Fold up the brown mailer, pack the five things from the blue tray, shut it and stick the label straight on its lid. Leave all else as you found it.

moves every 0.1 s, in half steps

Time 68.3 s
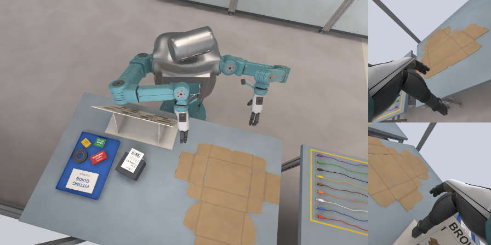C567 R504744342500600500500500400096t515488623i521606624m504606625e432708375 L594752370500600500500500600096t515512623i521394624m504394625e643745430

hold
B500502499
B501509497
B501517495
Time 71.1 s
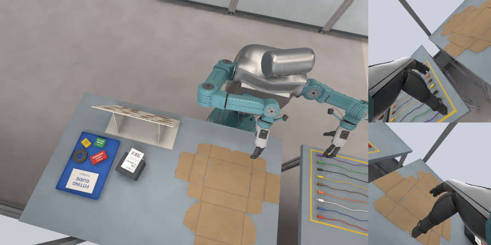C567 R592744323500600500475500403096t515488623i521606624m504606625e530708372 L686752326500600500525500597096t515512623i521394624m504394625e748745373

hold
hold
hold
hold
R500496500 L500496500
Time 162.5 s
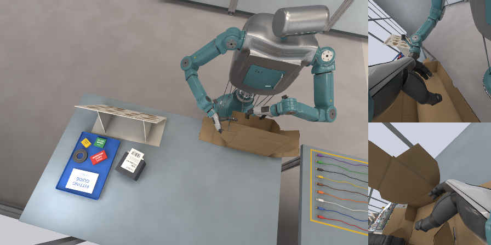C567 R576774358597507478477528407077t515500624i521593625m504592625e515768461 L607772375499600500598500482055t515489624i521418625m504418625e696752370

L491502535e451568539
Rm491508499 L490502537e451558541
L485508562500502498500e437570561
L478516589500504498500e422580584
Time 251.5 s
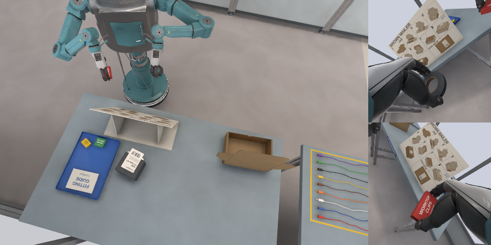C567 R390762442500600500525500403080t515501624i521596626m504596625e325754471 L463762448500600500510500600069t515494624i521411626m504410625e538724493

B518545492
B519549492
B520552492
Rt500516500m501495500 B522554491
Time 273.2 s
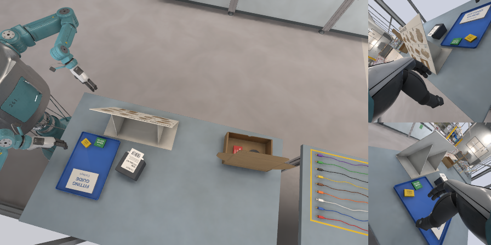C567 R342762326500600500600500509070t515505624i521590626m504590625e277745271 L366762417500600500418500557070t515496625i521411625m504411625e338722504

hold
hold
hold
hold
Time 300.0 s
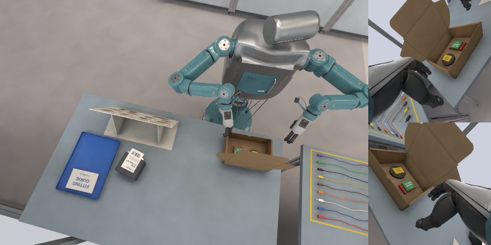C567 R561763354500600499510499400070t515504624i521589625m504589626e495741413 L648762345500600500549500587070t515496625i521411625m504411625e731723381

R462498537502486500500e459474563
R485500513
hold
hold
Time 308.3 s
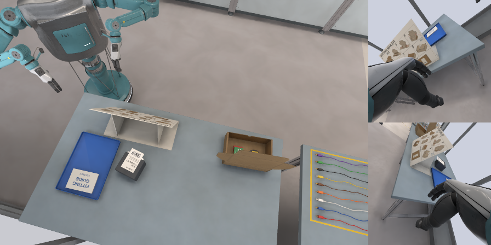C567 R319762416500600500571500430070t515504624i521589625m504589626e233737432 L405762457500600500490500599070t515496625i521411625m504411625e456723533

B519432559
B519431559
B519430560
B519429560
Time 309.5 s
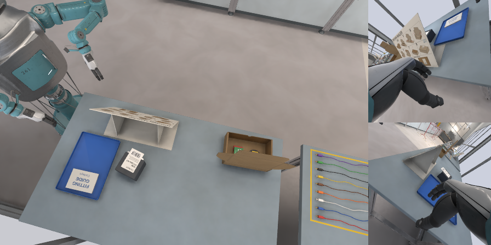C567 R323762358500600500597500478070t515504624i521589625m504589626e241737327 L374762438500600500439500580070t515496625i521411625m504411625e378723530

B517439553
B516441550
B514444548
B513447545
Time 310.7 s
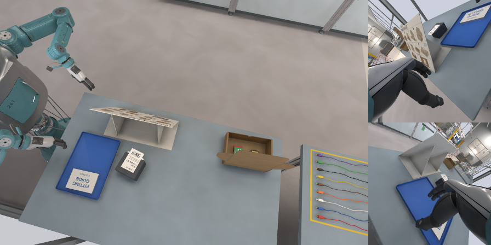C567 R341762326500600500599500513070t515504624i521589625m504589626e277737266 L362762418500600500416500554070t515496625i521411625m504411625e332723505

B504482515
B503487511
B502491507
B501496504
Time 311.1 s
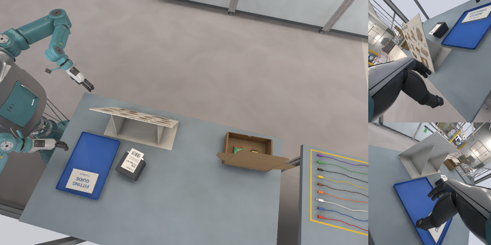C567 R344762323500600500599500516070t515504624i521589625m504589626e281737261 L361762416500600500414500551070t515496625i521411625m504411625e328723501

hold
hold
hold
hold
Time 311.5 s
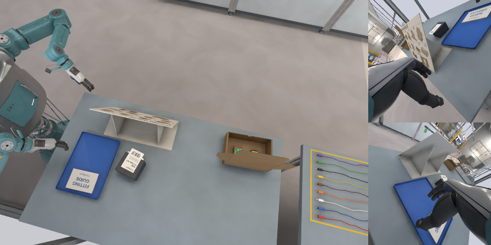C567 R344762323500600500599500516070t515504624i521589625m504589626e282737261 L361762417500600500414500551070t515496625i521411625m504411625e328723501

hold
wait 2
Rt500498500i500504499m500501499
Rt500487499i500516496m500510498
Rt500474494i500529489m500521494
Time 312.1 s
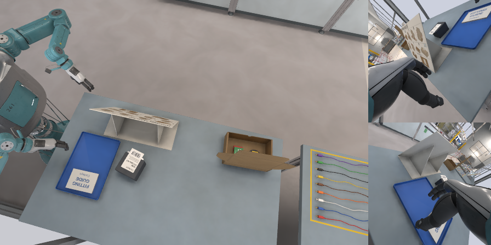C567 R344762323500600500599500516078t515500624i521595624m504592625e282737261 L361762417500600500414500551070t515496625i521411625m504411625e328723501

Rt502466485i500530486m500530489
Rt501475486i500524486m500527487
Rt500485488m500517491
Rm500510494
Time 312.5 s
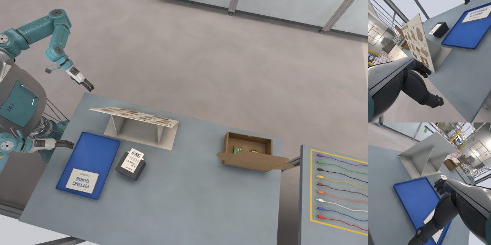C567 R344762323500600500599500516096t516467610i521628608m504625612e282737261 L361762417500600500414500551070t515496625i521411625m504411625e328723501

Rt499497496m500506496
Rt500501501i500499501m500500501
R524502484500492500500t500508507i500493506m500492507
R557506463500482500500t500512510i500488510m500488510
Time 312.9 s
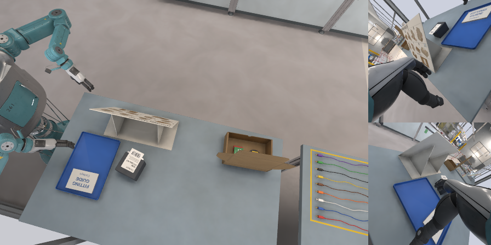C567 R345762322500600500598500518096t515466610i521627609m504627612e281737261 L361762417500600500414500551070t515496625i521411625m504411625e328723501

R583512443500472500500t500512508i500487510m500487509
R596514432500464500500t500508505i500494505m500494504
R585522434500456500500t500505502i500494503m500496502
R563530439500452498500t500502501i500498501m500499500
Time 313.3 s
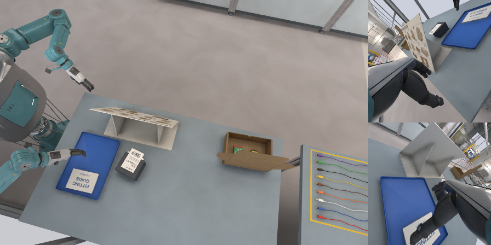C567 R363766309498600500591501542096t515479618i521616618m504616620e284737262 L361762417500600500414500551070t515496625i521411625m504411625e328723501

R539534447501448496500t500495497i500495502m500497501
R524538452500448498500t500495497i500499501m500499501
R517540457500446498500t500501500
R515540458498446498500i500499500
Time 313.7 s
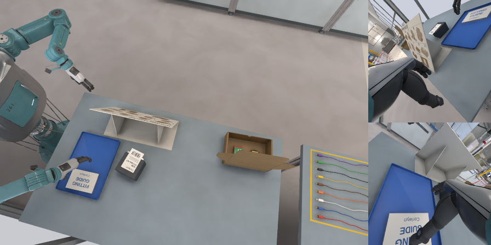C567 R370774299499600501568500573096t515476617i521613620m504614621e288739265 L361762417500600500414500551070t515496625i521411625m504411625e328723501

R512540460498446500500t499500500i500500499
R512542460498448500500t500501501i500501500
R512540462498450500500t500503501i500498501m500498500
R512538464498452500500t500508503i500494503m500497501
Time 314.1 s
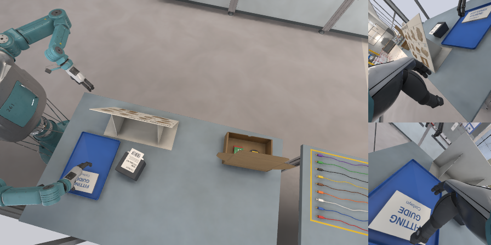C567 R373782291500600501536500593096t515479618i521613620m504613621e298740271 L361762417500600500414500551070t515496625i521411625m504411625e328723501

R507526475498466500500t500501501i500501500m500501500
R502510490498484500500t500497499
Rt500497499i500503498m500502499
hold
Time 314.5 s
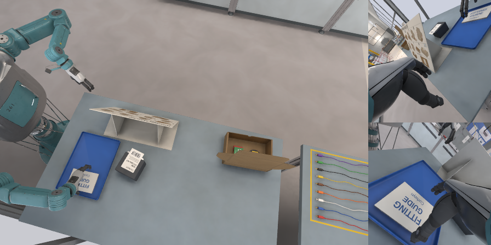C567 R373786287500600500520500598096t515480619i521613620m504614621e303739275 L361762417500600500414500551070t515496625i521411625m504411625e328722501

R500502498
R498522500
R496546501
R496558501
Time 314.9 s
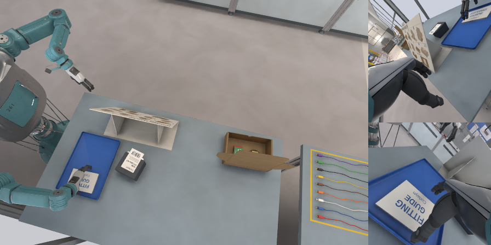C567 R373790287500600500521500598096t515480619i521613620m504614621e303741276 L361762417500600500414500551070t515496625i521411625m504411625e328723501

R498554502
R500534502
R496522499502500500500
R497520495t501504501
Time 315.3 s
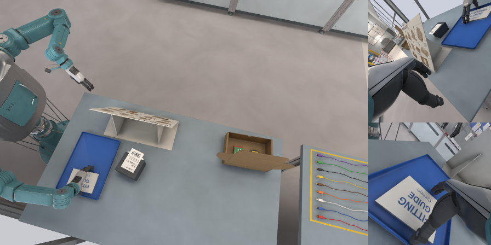C567 R373795288500600498521502598096t515476617i521613620m504614621e303743277 L361762417500600500414500551070t515496625i521411625m504411625e328722501

Rt501506502
Rt500505502i500501500m500499501
Rt500508504i500495503m500494504
Rt500513506i500490505m500488504
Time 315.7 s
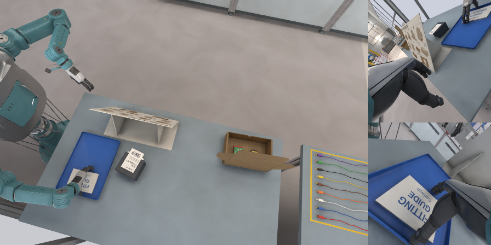C567 R373796288500600497521503598096t515477617i521613620m504612622e303743277 L361762417500600500414500551070t515496625i521411625m504411625e328723501

Ri500489505m500487503
Rt500516506i500490503m500489501
Rt500517506i500492501
Rm500501500
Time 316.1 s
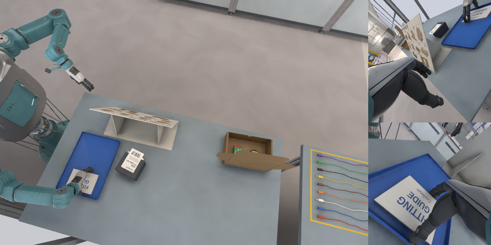C567 R373795288500600497521503598096t515478619i521600625m504599625e303742277 L361762417500600500414500551070t515496625i521411625m504411625e328723501

Rt500517505i500498500m500503500
Rt500510503i500498500m500498500
R496520499510500500500t500514504i500494501m500494500
Rt500518505i500491501m500492500
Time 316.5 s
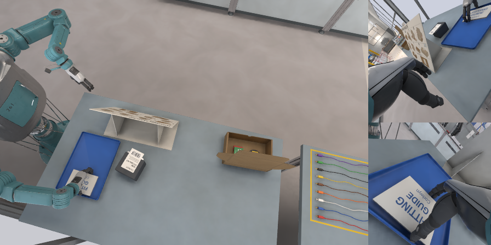C567 R373795287500600496521504598096t515481620i521595625m504597625e303742277 L361762417500600500414500551070t515496625i521411625m504411625e328723501

Rt500519505i500492501
Rt500521506i500494501m500496500
Ri500495500m500497500
Rt500522506m500497500
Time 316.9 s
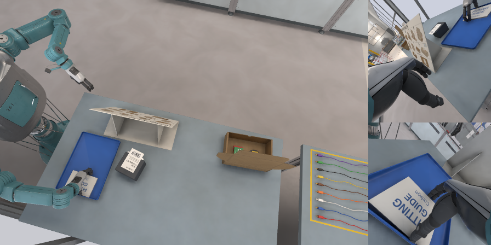C567 R373795287500600496521504598093t515481621i521588626m504591625e303742277 L361762417500600500414500551070t515496625i521411625m504411625e328723501

hold
Ri500497500m500498500
Rt500521506i500498500
Rt500511503i500509499m500508500
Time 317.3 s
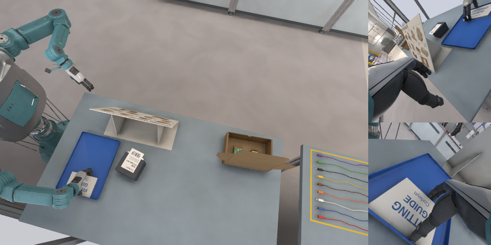C567 R373795287500600496521504598090t515481621i521585626m504589625e303742277 L361762417500600500414500551070t515496625i521411625m504411625e328723501

Rt500515504i500512499
Rt500517504i500512499
Rt500521505i500504500
Rt500523504
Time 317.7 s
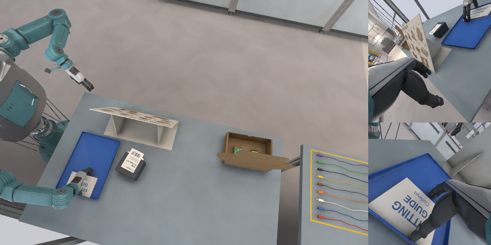C567 R373795287500600496522504598096t515482621i521598625m504597625e303742277 L361762417500600500414500551070t515496625i521411625m504411625e328722501

Rt500526504
Rt500529503
Rt500529502
Rt500516501
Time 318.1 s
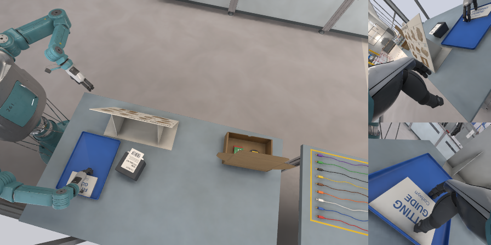C567 R373795287500600496522504598085t515497624i521597625m504597625e303742277 L361762417500600500414500551070t515496625i521411625m504411625e328723501

hold
Rt501513500
Rt501512501
Rt501511501
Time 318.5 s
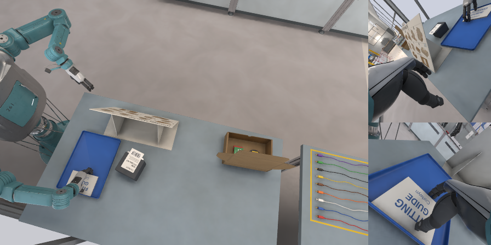C567 R373795287500600497521503598082t514499624i521597625m504597625e303742277 L361762417500600500414500551070t515496625i521411625m504411625e328723501

Rt501510501
Rt502510501
R498518502
R498514500t502510502
R500508498510500500500
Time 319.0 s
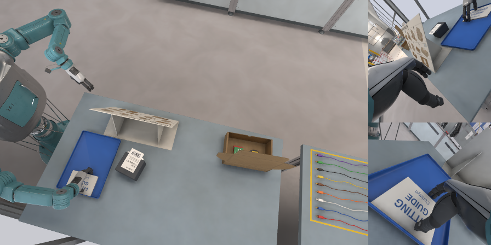C567 R373795287500600498521502598083t515499624i521597625m504597625e303742277 L361762417500600500414500551070t515496625i521411625m504411625e328723501

R500504500t501509502
R502502509t501508501
R504504519506500499500t501506501
R505506526507500497500
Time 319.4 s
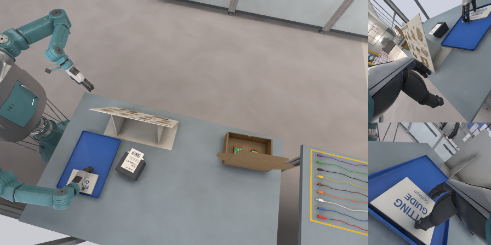C567 R374794289500600500522500598080t516501625i521597625m504597625e304742278 L361762417500600500414500551070t515496625i521411625m504411625e328723501

R505506526506500499500t500503500
R502506519t500503500
Rt500503500
hold
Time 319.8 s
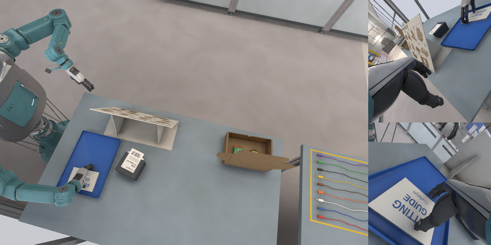C567 R375794292500600502521498598083t516499625i521597625m504597625e304743278 L361762417500600500414500551070t515496625i521411625m504411625e328722501

R500506502t500503501
hold
R502506511t500502500
R505506524
R508506532t499503500e503502505
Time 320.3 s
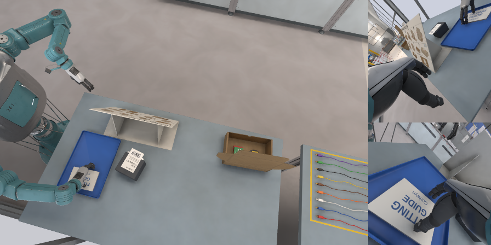C567 R375794294500600502522498598085t515496624i521597625m504597625e304744279 L361762417500600500414500551070t515496625i521411625m504411625e328722501

R509506535
R509506535t500505501
R507504534t500504501i500501500m500501500
R500498518500500500500t500499501i500506500m500506500
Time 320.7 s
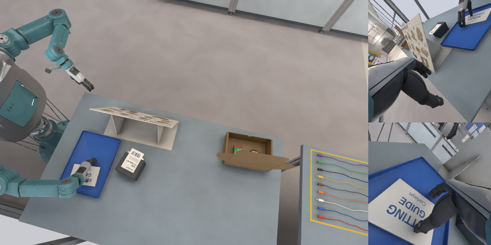C567 R377794301500600502522498598087t515495624i521597625m504597625e305744280 L361762417500600500414500551070t515496625i521411625m504411625e328722501

R489488492498500500500t501492498i500511497m500512499
R488484481498500500500t501489496i500510496m500512498
Rt501490496i500506497
Rt500494498
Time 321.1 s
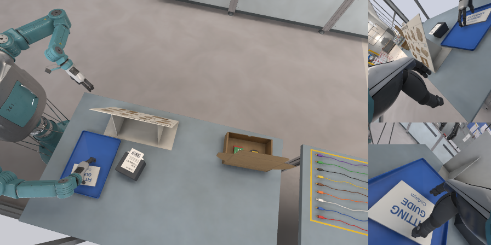C567 R375792300500600500522500598096t516486621i521606624m504610623e303743278 L361762417500600500414500551070t515496625i521411625m504411625e328722501

hold
hold
hold
R495502485500490500500t500498499i500509496m500502499
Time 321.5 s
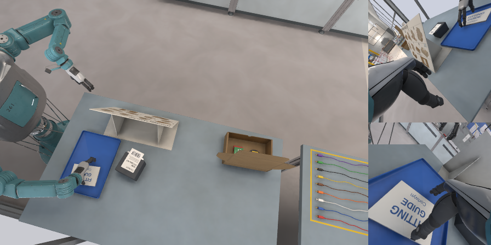C567 R375792299500600500521500598096t515483621i521606624m504611623e304743278 L361762417500600500414500551070t515496625i521411625m504411625e328722501

R490506471500482500500
R492514478500486500500
R498522491
R500524498
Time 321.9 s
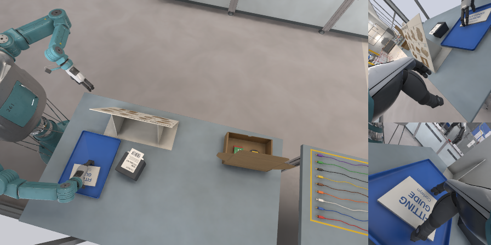C567 R374795296500600500513500599096t515482620i521612621m504613622e305743279 L361762417500600500414500551070t515496625i521411625m504411625e328722501

R500522500
R500516500
hold
hold
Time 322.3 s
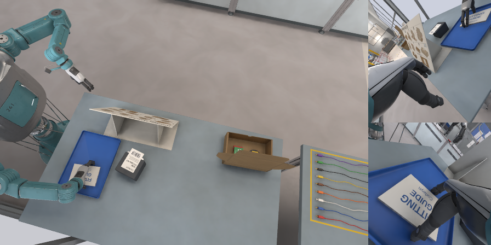C567 R374797296501600501513499599096t515482620i521612621m504613622e306744280 L361762417500600500414500551070t515496625i521411625m504411625e328722501

hold
R498506500t500507503i500489504m500494503
Rt500512504m500489503
Rt500512504m500488503
R498508498t500499499i500501499m500488502
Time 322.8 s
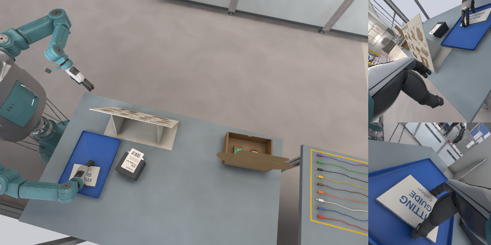C567 R374797296501600502513498599096t515486622i521603625m504608623e305744280 L361762417500600500414500551070t515496625i521411625m504411625e328722501

Rt500498499
hold
Rt500499500
hold
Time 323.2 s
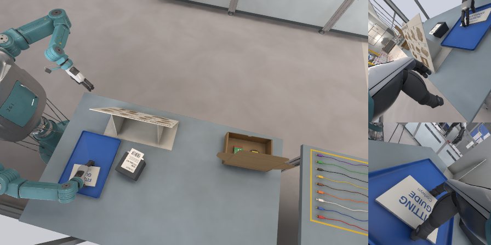C567 R374797296501600502513498599096t515483621i521603625m504606624e305744280 L361762417500600500414500551070t515496625i521411625m504411625e328722501

Rm500492502
hold
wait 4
Rt500506502i500499500m500496501
Rt500512503i500496501m500494501
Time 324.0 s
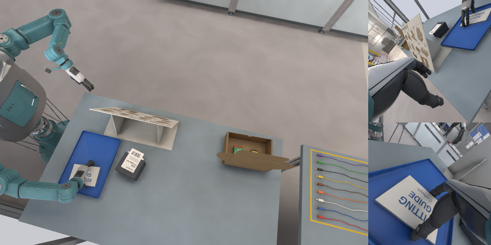C567 R374797296501600502513498599096t515484621i521602625m504605624e305744280 L361762417500600500414500551070t515496625i521411625m504411625e328722501

Rt500516504i500493502m500492502
Rt500513503m500491502
Ri500491503
hold
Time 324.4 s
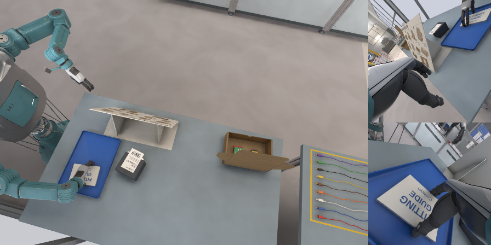C567 R374796296501600502513498599096t515488623i521604625m504604625e305744280 L361762417500600500414500551070t515496625i521411625m504411625e328722501

Rt501510502i500489503
hold
hold
R500504500497506504500
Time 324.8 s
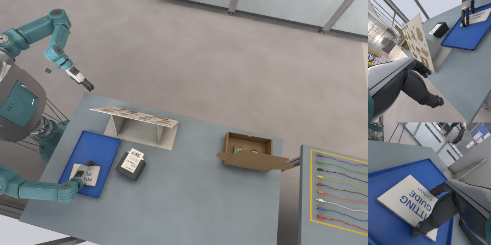C567 R374796296501600502513498599096t515488623i521604625m504605625e305744280 L361762417500600500414500551070t515496625i521411625m504411625e328722501

R503498505497514504500
R507498514498524502500
R510500520498532500500
R508502522498536500500
